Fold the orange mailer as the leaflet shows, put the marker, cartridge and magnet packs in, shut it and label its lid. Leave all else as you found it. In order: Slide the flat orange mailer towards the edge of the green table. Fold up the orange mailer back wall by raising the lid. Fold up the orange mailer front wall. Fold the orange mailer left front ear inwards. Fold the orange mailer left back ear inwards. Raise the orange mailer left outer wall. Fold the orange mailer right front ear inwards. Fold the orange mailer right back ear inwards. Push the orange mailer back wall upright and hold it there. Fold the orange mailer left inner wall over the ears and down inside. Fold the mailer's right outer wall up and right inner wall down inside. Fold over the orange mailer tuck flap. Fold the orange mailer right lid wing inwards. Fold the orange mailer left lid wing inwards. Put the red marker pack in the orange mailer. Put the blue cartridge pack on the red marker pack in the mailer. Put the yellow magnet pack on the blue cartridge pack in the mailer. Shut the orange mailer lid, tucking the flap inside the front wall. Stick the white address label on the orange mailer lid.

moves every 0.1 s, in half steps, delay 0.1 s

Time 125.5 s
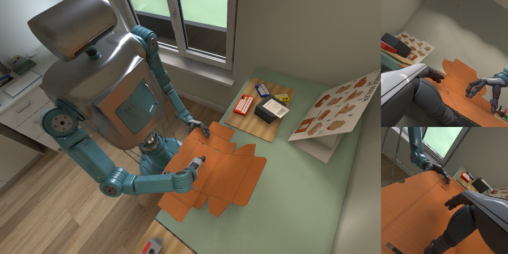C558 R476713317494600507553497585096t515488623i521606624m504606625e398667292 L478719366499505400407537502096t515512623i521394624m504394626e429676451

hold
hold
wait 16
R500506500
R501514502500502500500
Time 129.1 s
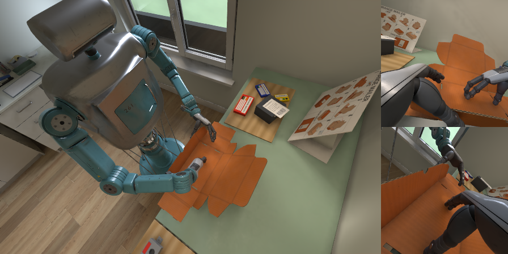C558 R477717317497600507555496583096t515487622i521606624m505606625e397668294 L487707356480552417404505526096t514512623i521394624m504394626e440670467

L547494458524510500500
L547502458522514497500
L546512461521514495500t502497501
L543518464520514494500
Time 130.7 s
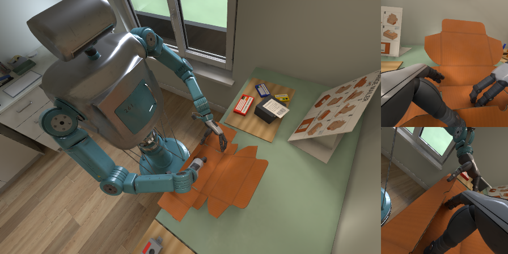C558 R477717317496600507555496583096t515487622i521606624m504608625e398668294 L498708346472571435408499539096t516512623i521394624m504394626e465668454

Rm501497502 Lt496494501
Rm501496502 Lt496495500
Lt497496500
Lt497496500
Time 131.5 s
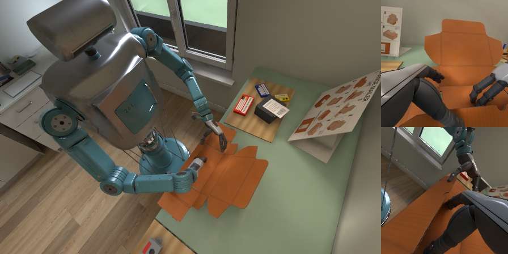C558 R477717317497600507556496583096t515487622i521606624m504608625e398668294 L498708345472571435408499539096t515510623i521394624m504394626e464668454

hold
L504502502497500499500
L489496520488494503500
Rm501493501 L472490541476488507500
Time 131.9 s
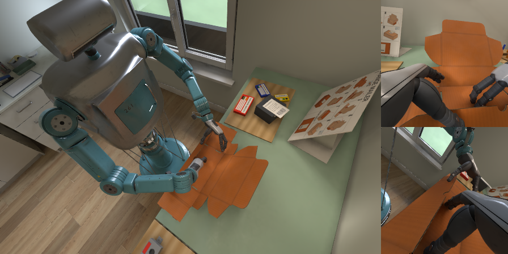C558 R477717317497600507556496583096t515487622i521606624m504608625e398668294 L498708346472570434408500539096t515510623i521394624m504394626e464668455

L465494558470486506500
L467504566471488500500
Rm500493502 L487514569481492494500t500498500
L508518569492498488500t501500500
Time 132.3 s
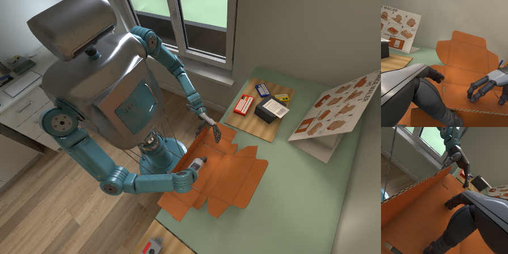C558 R477717317496600507556496583096t516487622i521606624m504607625e398668294 L491706358477555420405504530096t513507623i521394624m504394626e451668466

Rm500492502 L531518566502502484500t501504500
L542514554509506484500t501505500
L547504512513508491500t501504500
Rt498507502 L546494468517512500500
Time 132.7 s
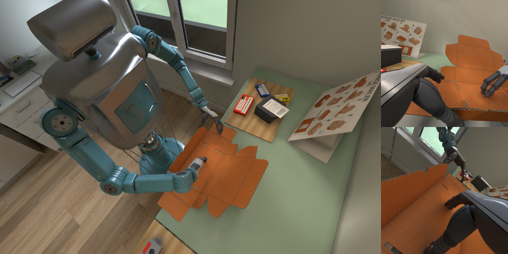C558 R477717317497600507556496583096t515487622i521606624m504607625e398668294 L498709370481559422406513532096t514511623i521394624m504394626e451662476

Rm501491503 L539490444521514505500
L531490435522514504500e595474452
L514492432524514503500t501500500e580482443
L499496431521516503500
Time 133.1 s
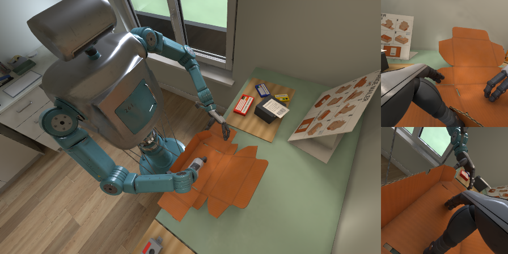C558 R477717318497600508556495583096t515486622i521606624m504606625e398668294 L504707359473569433410506543096t514513623i521394624m504394626e470657469

Rt498507501 L481500433517518500500t502499501
L470504438515520497500
L460508445511522495500t502498501
Rt498507501 L453514452510522493500
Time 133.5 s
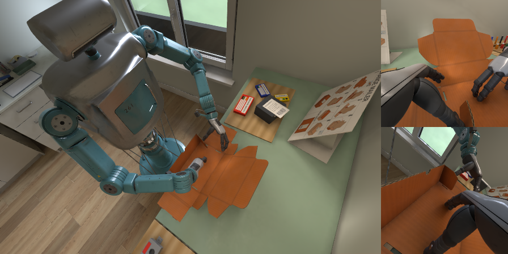C558 R477717317497600507556496583096t515487622i521606624m504607626e397668294 L499708347465577447417500555096t514513622i521394624m504394626e480656457

L448520463510522493500t502498501
Rm500491501 L448522473510520493500
L467516484505512497500
L488508493502504499500
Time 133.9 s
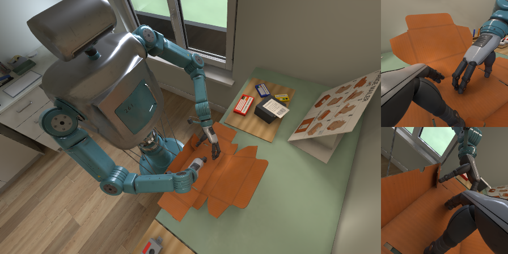C558 R477717317497600507556496583096t515487622i521606624m504607625e398668294 L488712340461582458426500568096t516511623i521394624m504394626e482658448

Lt501501500
hold
Lt500501500
Rm501491502 Lt499502500
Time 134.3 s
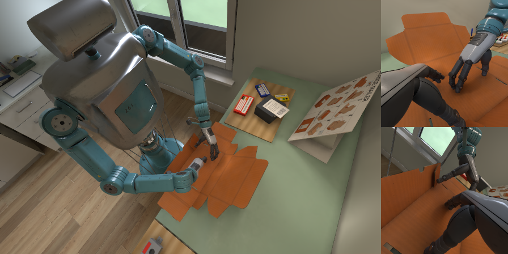C558 R477717317497600507556496583096t515487622i521606624m504607625e398668294 L488712340461582458427500568096t517511624i521394624m504394626e481658447

hold
L504502499
Lt499501500
hold
Lt499501500
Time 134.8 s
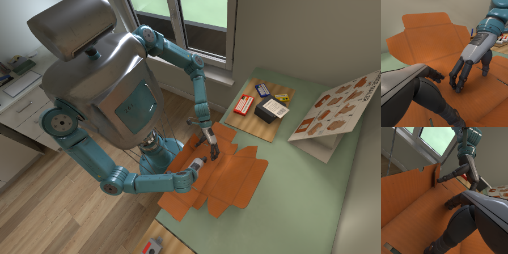C558 R477717317497600507556496583096t515487622i521606624m504607625e398668294 L488712340461582458427500568096t516512623i521394624m504394626e481658447

Rm501490502
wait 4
Lt499500500
hold
Rm500490503
hold
hold
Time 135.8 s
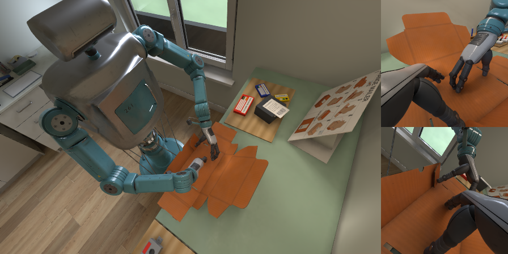C558 R477717317497600507556496583096t515487622i521606624m504607625e398668294 L488712340461582458427500568096t515512623i521394624m504394626e481658447

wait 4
Rm501489501
hold
hold
L502502499
L506500501
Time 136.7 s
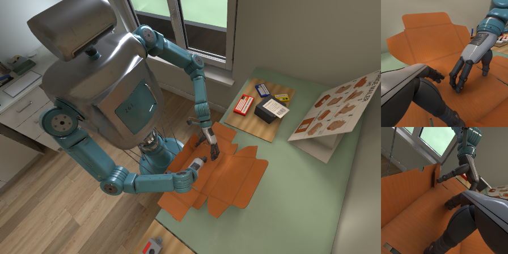C558 R477717318497600507556496583096t515487622i521606624m504607625e398668294 L488712340461582458427500568096t515512623i521394624m504394626e481658447

L532488515495490503500
L561476533488480508500
L569474552487474509500
L564478563490476510500
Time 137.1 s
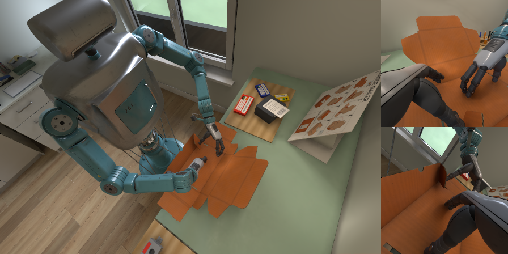C558 R477717318497600507556496583096t515487622i521606624m504607625e398668294 L496708344463578450421501561096t515512623i521394624m504394626e482656451

Rm500489502 L563482564493486512500
L563486561500496517500e546426536
L560488549505504518500e559416513
L556490537510508518500t501500500e547434497
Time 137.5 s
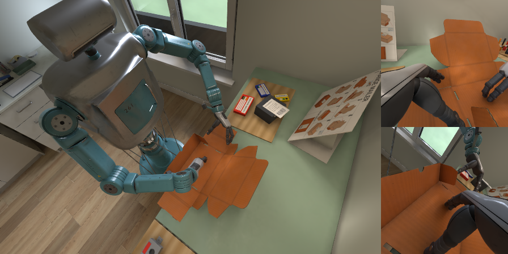C558 R477717318497600507556496583096t515487622i521606624m504606625e398668294 L509705357460573445416494554096t515512623i521394624m504394626e485647462

Rm501489503 L550490527510510518500e527466489
L555492523511514519500e513498477
L573496518514520524500e518512444
L580502501511520524500
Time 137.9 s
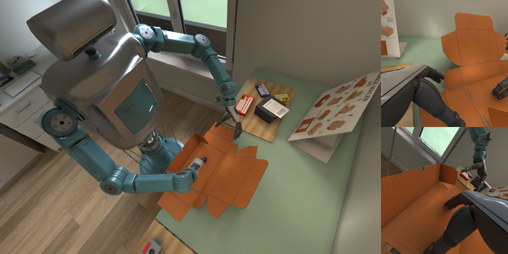C558 R477717318497600507556496583096t515487622i521606624m504606626e398668294 L520703364446571455423479560096t516512623i521394624m504394626e492639460

L573516469506514515500
L550528449505506507500
L517526443
L492520445
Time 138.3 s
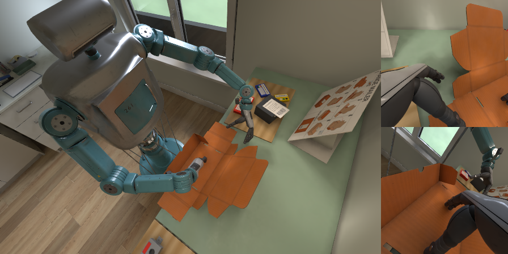C558 R477717317497600507556496583096t515487622i521606624m504606626e398668294 L532705358435566463431469565096t516512623i521394624m504394626e496642438

Rm500489502 L473514450
L463508467
L456502499500500500500
Rm500489501 L452496525499502498500e498494569
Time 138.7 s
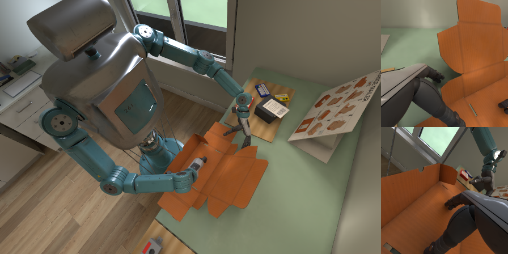C558 R477717318497600507556496583096t515487622i521606624m504606626e398668294 L526707349435567463431469565096t516512623i521394624m504394626e496644432

L450492534498508494500
L454492532498516489500
L462496526497522485500
L474496518496526483500
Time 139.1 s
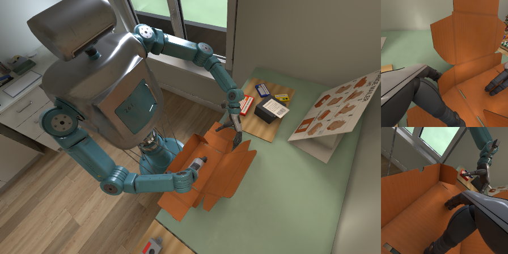C558 R477717318497600507556496583096t515487622i521606624m504606625e398668294 L516706356437571467434474570096t516512623i521393624m504394626e495643446

L479496512495530482500i500502501
L479496505495530482500
L478496500496530481500
L477496494496530481500
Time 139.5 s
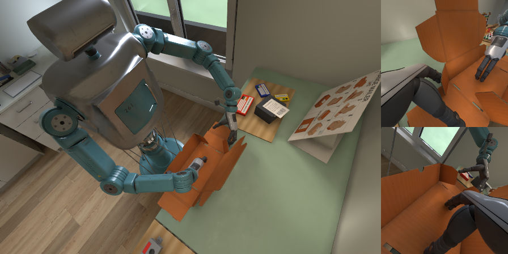C558 R477717318497600507555496583096t515487622i521606624m504606625e398668294 L511705359442578477447485583096t516512623i520393624m504394626e494642450

L475498485495530482500i501502501
Rm501489503 L479500476495530482500
L481504469496530483500
L486508461496530483500
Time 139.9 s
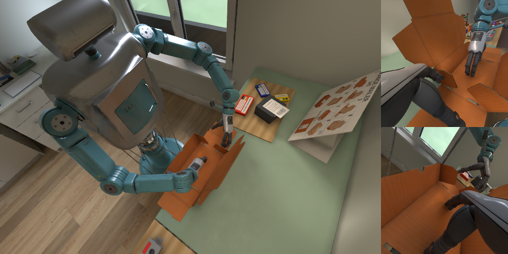C558 R477717318497600507556496583096t515487622i521606624m504606625e398668294 L507705356449585486465494593096t516512623i520395624m504394626e494643448

L491514458495530482500i502500500
L496520455498530479500
L501526451501526477500
Rm501490502 L504524456501520480500i500497499m500499499
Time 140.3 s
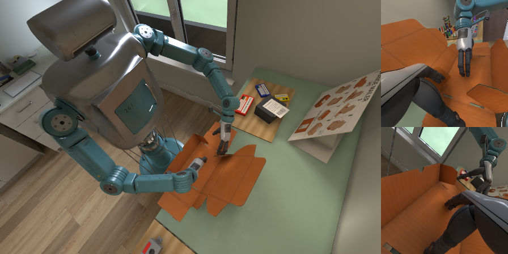C558 R477717318497600507556496583096t515487622i521606624m504606626e398668294 L505708348460591494485500599096t516512623i522397625m504395626e495645438

L503514476500510490500i499497499m500498499
L503506493i499497499
Lm500497500
hold
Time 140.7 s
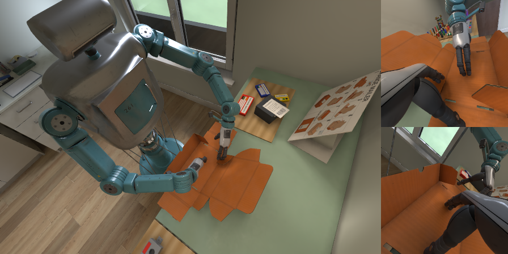C558 R477717318497600507556496583096t515487622i521606624m504606626e398668294 L505710343466594497492500600096t516512623i521395624m504395625e494646431

Rm501490501
hold
hold
hold
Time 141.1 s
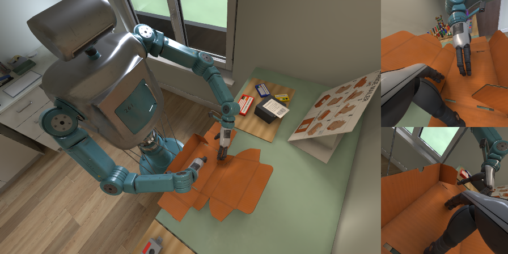C558 R477717318497600507556496583096t515487622i521606624m504607625e398668294 L505710343466594497492500600096t516512623i521394624m504393625e494646431

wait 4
Rm500489502
hold
hold
Lm499499499
Rm501489503
hold
hold
hold
L511480527502484513500e509486535
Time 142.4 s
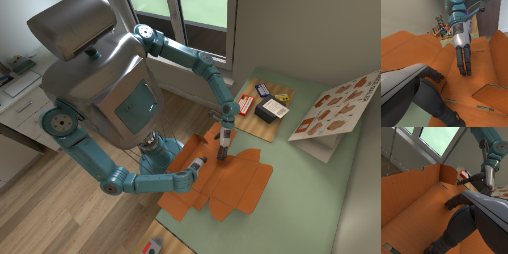C558 R477717318497600507556496583096t515487622i521606624m504606626e398668294 L505710343466594497492500600096t516512623i521394624m504393625e494646431

L520462554502466528500e508480569
L525464568501456533500m500500501e501482584
L520478564497454531500
L503494561490452528500m501501501
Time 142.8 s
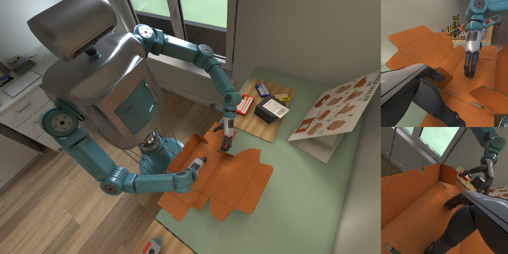C558 R477717318497600507556495583096t515487622i521606624m504606626e398668294 L508704354452586487468497595096t516512623i521394624m503392625e496643443

Rm500489501 L484502562484452526500
L468508563475454524500
L462512558470456520500
L458514553471460517500
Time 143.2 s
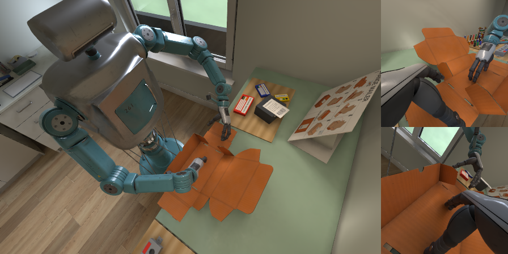C558 R477717318497600507556496583096t515487622i521606624m504606625e398668294 L504703366446573458439500579096t516512623i521394624m504393626e488643463

Rm501490502 L458514548472462516500
L457514544474464515500
L459516543474466515500
L459516543473464514500
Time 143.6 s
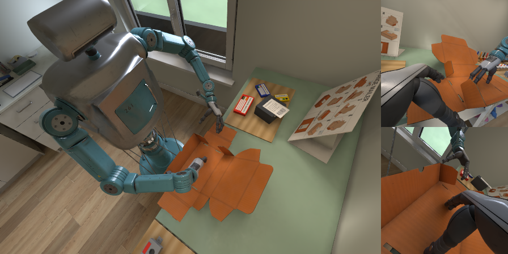C558 R477717318497600507556496583096t515487622i521606624m504606625e398668294 L495705375454556431419506558096t516512623i521394624m504393626e471649478

L454518546470462516500
L450522551468458517500
L448532555468456517500
L450544554471458517500e322540427
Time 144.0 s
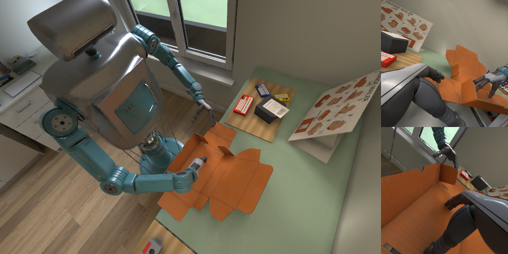C558 R477717318497600507556496583096t515487622i521606624m504606625e398668294 L486707385472534410405506532096t516512623i521394624m504393626e438660481

L458564541476466514500e370536409
L468578524482478510500
L489578505492490506500
L509568492
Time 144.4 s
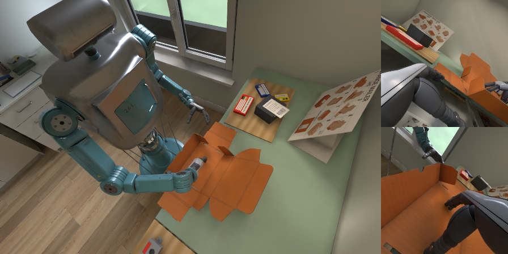C558 R477717318497600507556496583096t515487622i521606624m504607625e398668294 L479720393491518402400501510096t516512623i521394624m504393626e411668465

L527542479500500500500
L537516472
L540500470
L538490474
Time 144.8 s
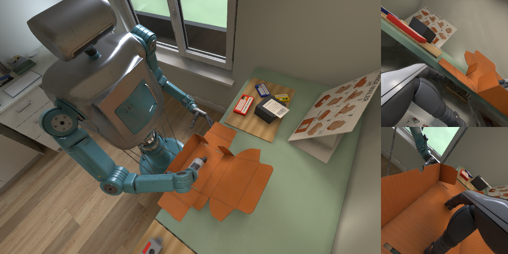C558 R477717318497600507556496583096t515487622i521606624m504607625e398668294 L485727388491517402400501509096t516512623i521394624m504393626e417673457

L529470483501504502500
Rt499507502m500489503 L519452492498506501500
L510436493498508501500e509480549
L505426487497512499500i501497499
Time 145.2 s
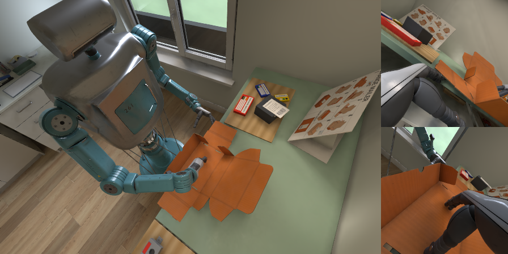C558 R477717318497600507556496583096t515486622i521606624m504606625e398668294 L489720386488517402401500512096t516512623i520396625m504396626e420673459

Rm501490502 L499420477496514501500m500496499
L489420469496516501500i501498499m500498499
L479424461496516501500
Rt499507501 L470434453496516501500
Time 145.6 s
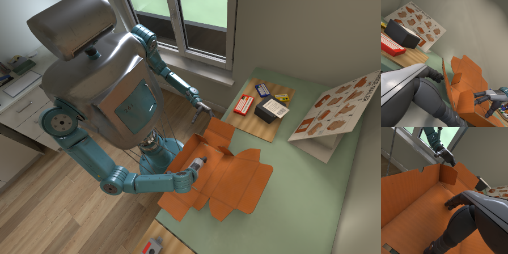C558 R477717318497600508556495583096t515486622i521606624m504606626e398668294 L487704381478515404403500522096t516512623i521395624m504393625e423668470

Rm501491502 L464446444496516501500e528492520
L458458439496516501500e530498509
L454474432496516501500i502496498e529506492
Rm500490501 L453488428496518501500i502495498e523514477
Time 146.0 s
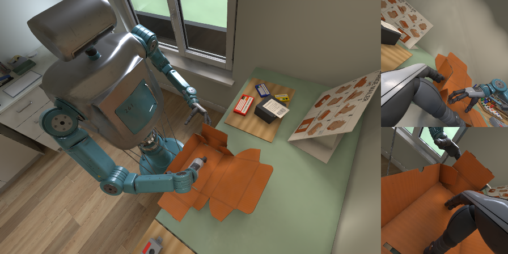C558 R477717317497600507556496583096t515487622i521606624m504606626e398668294 L479693369467512406406500533096t516512623i521396625m504393625e428666474

L453504428496516501500e517522464
L458514434497512502500i500496499e510524462
Rt499506501 L472510459498508501500i499498499m500502501e505516475
hold
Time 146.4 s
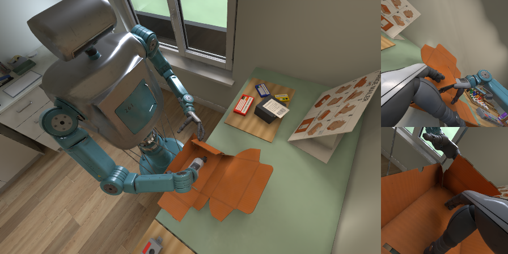C558 R477717318497600507556496583096t515487622i521606624m504606625e398668294 L469693355458509409409500542096t516512623i522394624m505391624e432670468

Lm499504501
L501502497m499505501
hold
Lm499505501
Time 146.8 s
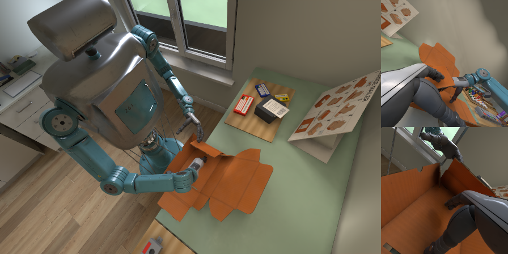C558 R477717318497600507555496583096t515487622i521606624m504606625e398668294 L469693355458509410409501542096t516512623i521394624m505391625e432670467

Lm499505501
Rm501491502 Lm499506501
hold
hold
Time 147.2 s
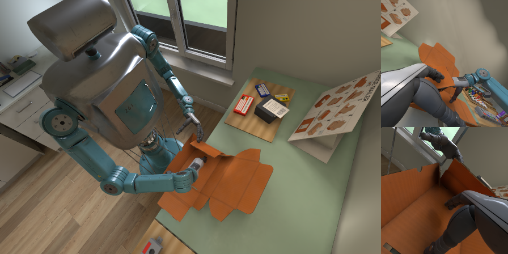C558 R477717318497600507555496583096t515487622i521606624m504606625e398668294 L469693355458509410410501543096t516512623i521394624m505393625e432670467

Lm498505501
hold
hold
Rm500491503 L525498534503494501500m498504501
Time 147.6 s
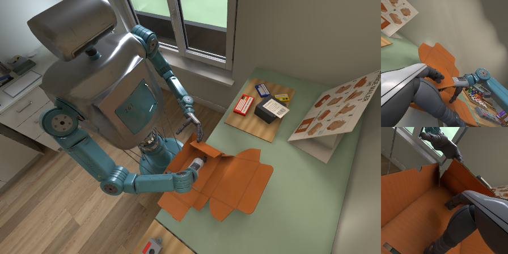C558 R477717318497600507556496583096t515487622i521606624m504606625e398668294 L469693355458509410410501543096t516512623i521394624m504394625e432670467

L546494568504488502500
L553500585504486502500m499501501
L545510588504486499500
L520520590505490497500m500499500e458474531
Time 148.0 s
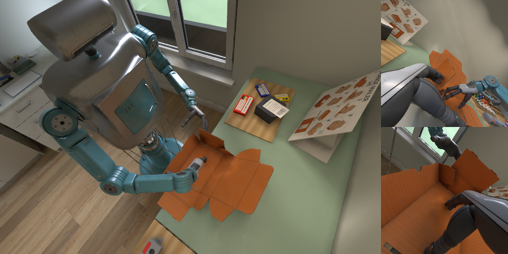C558 R477717317497600507556496583096t515487622i521606624m504606626e398668294 L477693368465511407406499535096t516512623i521394624m503397626e430667473

Rm500491502 L499520588503498493500m501497499e461474529
L500498568502520482500e511474534
R493520500m500491501 L514472539504542471500m501497499
R493482500 L523456513504556466500
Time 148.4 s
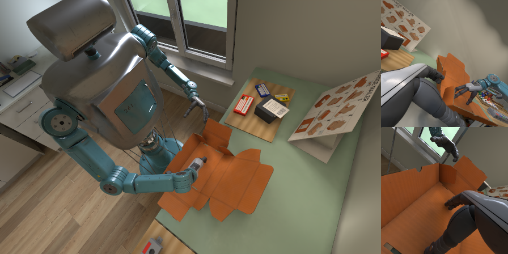C558 R477717318497600507556496583096t515488622i521606624m504607626e398668294 L478694385460517410409508541096t516512623i521394624m504395626e425661479

R493436500 L527450496505558465500
R496398498502502503500t500499501m501499500 L524448481509556463500
R492394496506508501500t501496500m500506499 L522454468513552459500
R478424486516528499500t501496500m500508499e463506491 L519466446521542457500
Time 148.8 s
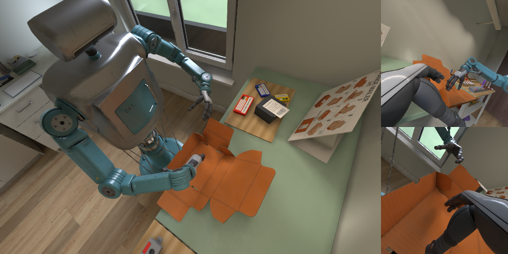C558 R476702317495600508556496582096t514491623i521606624m504599627e397666291 L482685384434536434438525575096t516512623i521394624m504393625e448657482

R461458478526546499500m500506499 L514476425527532455500
R449484474533556499500 L509488407531520453500
R448494473535558498500 L506498399533510453500
R448502473535558498500 L503504394533504453500
